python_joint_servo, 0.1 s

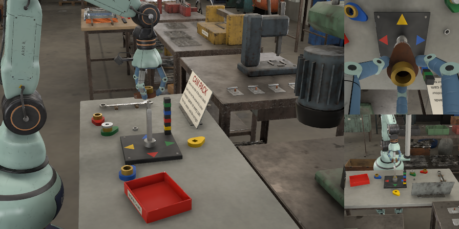R joints -13 -8 113 -3 63 -47, 341 74 210, 1 0 -100, 48 87 0, 45, tips 0 -29 146, 27 16 146, -26 16 146. Torso joints 162. Base. Camera 186 -1155 640, 17 91 -38, 98 -19 0
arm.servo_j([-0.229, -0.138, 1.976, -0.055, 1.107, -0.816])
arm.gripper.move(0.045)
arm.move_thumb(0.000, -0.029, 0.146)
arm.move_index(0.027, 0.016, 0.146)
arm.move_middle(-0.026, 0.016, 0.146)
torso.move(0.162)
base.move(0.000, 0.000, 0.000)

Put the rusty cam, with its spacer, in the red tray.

arm.servo_j([-0.216, -0.146, 1.975, -0.052, 1.115, -0.804])
arm.gripper.move(0.030)
arm.move_thumb(0.000, 0.000, 0.131)
arm.move_index(-0.011, -0.007, 0.120)
arm.move_middle(0.012, -0.005, 0.121)
